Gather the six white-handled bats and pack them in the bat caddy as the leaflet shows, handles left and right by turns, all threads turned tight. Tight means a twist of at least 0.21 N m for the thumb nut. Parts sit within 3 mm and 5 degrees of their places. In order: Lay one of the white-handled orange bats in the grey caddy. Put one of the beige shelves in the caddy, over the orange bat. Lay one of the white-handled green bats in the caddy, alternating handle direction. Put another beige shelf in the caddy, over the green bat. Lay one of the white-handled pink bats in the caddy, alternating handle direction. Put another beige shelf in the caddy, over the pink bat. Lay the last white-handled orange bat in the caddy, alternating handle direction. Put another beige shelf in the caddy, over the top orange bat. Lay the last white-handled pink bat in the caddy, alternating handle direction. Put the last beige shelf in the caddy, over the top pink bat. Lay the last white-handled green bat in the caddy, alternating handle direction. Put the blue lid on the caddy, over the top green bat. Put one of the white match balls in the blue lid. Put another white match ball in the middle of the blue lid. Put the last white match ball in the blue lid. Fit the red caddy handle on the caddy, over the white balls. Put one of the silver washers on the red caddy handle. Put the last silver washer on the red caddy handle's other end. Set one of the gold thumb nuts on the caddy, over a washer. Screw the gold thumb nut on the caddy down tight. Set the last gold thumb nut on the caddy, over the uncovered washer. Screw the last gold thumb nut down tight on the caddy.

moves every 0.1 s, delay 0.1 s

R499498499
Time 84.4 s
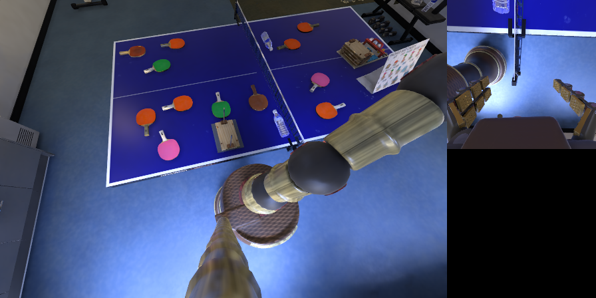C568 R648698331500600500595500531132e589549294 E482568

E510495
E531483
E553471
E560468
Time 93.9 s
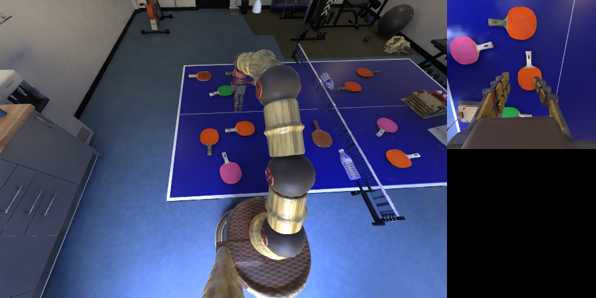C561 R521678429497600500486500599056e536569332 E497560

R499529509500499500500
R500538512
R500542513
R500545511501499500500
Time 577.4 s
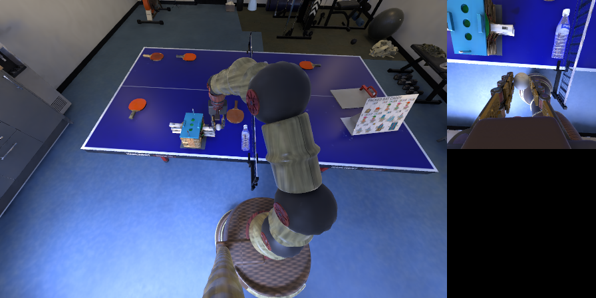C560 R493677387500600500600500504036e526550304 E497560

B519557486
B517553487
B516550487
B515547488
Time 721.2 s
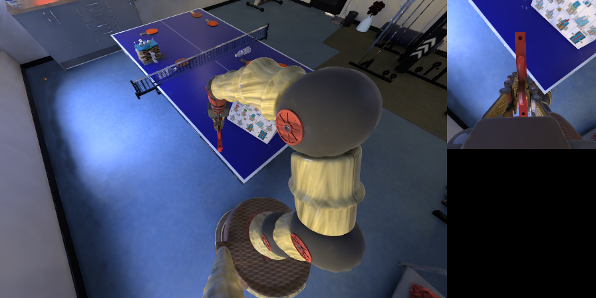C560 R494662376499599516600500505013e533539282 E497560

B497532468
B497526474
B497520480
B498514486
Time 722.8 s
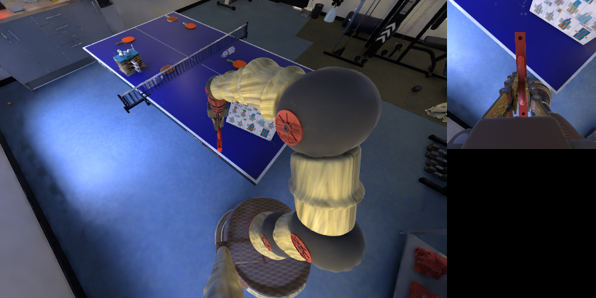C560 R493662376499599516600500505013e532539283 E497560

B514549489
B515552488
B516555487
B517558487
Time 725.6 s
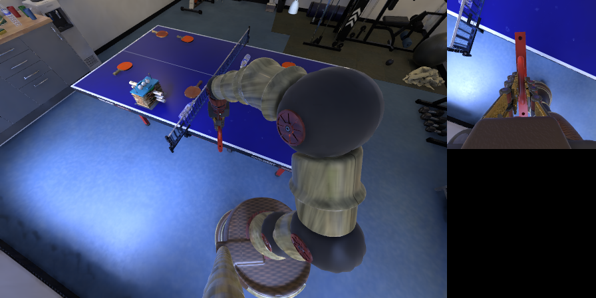C560 R494662375499599516600500505013e533539282 E497560

B510536491
B509531492
B508527494
B506522495
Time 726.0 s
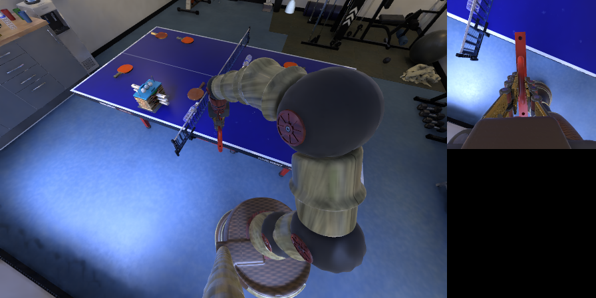C560 R494662375500599516600500505013e534539282 E497560

B505518496
B504513497
B502508498
hold
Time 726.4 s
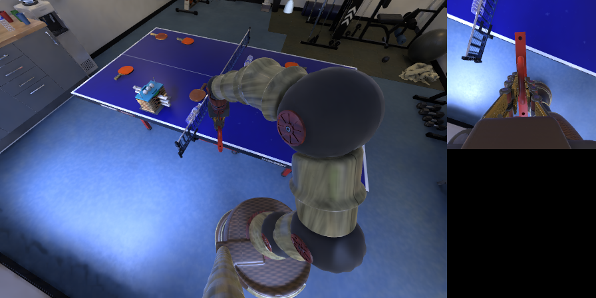C560 R494662375499599516600500505013e534539282 E497560

hold
hold
hold
hold
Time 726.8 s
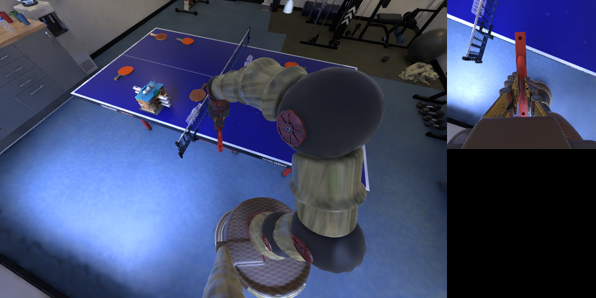C560 R494662375499599516600500505013e533539282 E497560

hold
B501502499
B502507498
B504512497
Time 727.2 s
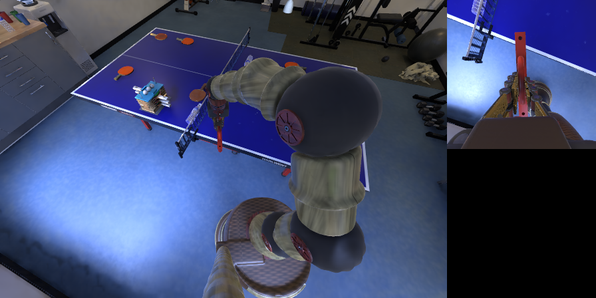C560 R494662375499599516600500505013e532539282 E497560

B506516496
B507521495
B508526494
B510530493
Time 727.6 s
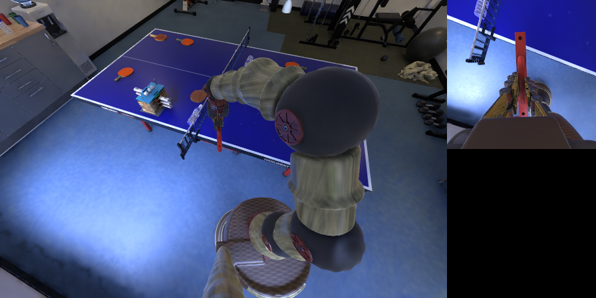C560 R493662376499599516600500505013e531539282 E497560

B512534491
B513539490
B515543490
B516547489
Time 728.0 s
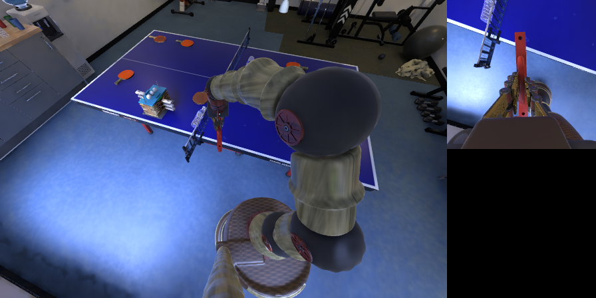C560 R493662376499599516600500505013e531539282 E497560

R501498499 B517550487
B518553486
B520557486
B521560486
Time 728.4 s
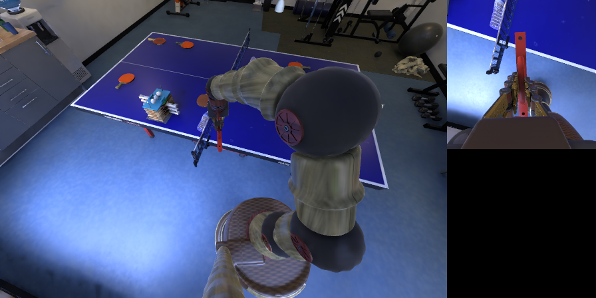C560 R493662376499599516600500505013e532539282 E497560

B521562485
B522564484
B523566483
B524568483
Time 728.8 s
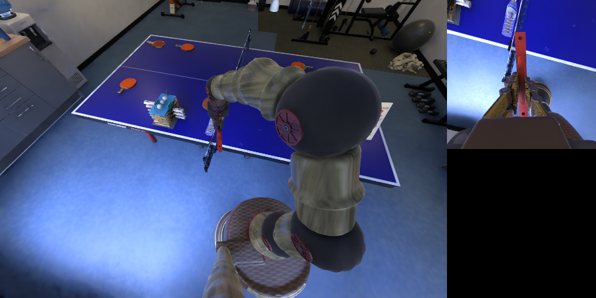C560 R493662376499599516600500505013e532539282 E497560

B524569483
B524570483
B525571483
B525571482
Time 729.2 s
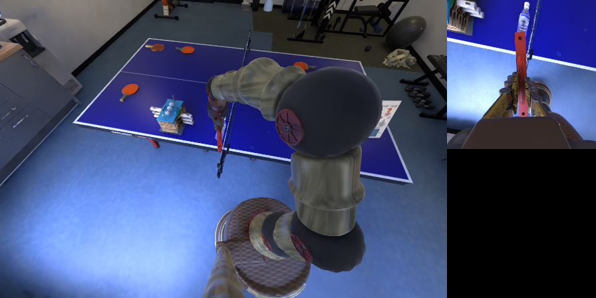C560 R494662376499599516600500505013e532539282 E497560

B525571482
B525571482
B524570483
B524569483
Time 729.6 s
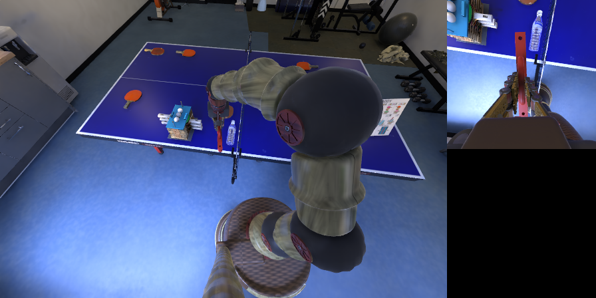C560 R494662376499599516600500505013e533539282 E497560

B524568483
B523567483
B522565484
B522562485
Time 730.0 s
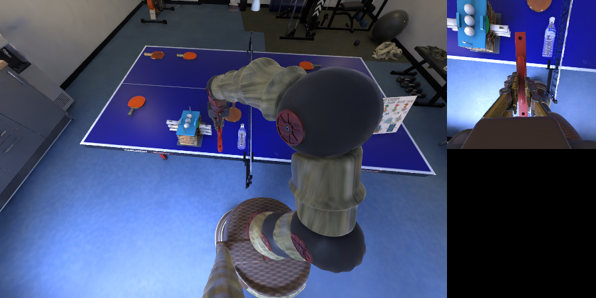C560 R494662375499599516600500505013e533539282 E497560

B521559485
B519557486
B518554487
B518551487
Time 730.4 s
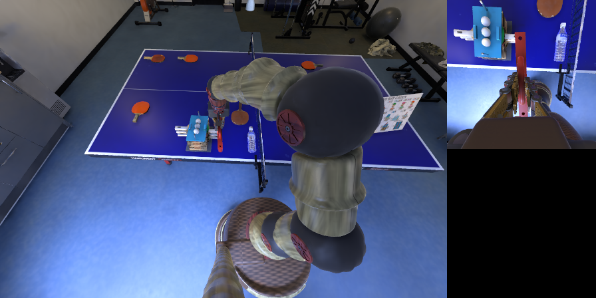C560 R494662375499599516600500505013e533539281 E497560

B516547488
B515543489
B514539491
B512535492
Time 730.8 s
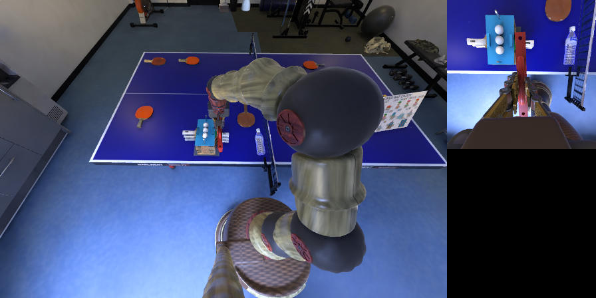C560 R494662375500599516600500505013e533539282 E497560

B510531492
B509526493
B507522495
B506517496
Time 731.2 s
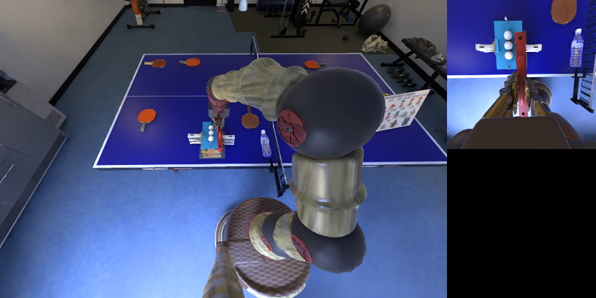C560 R495662375499599516600500505013e534539281 E497560

B504512497
B502507498
B502504499
B506503500
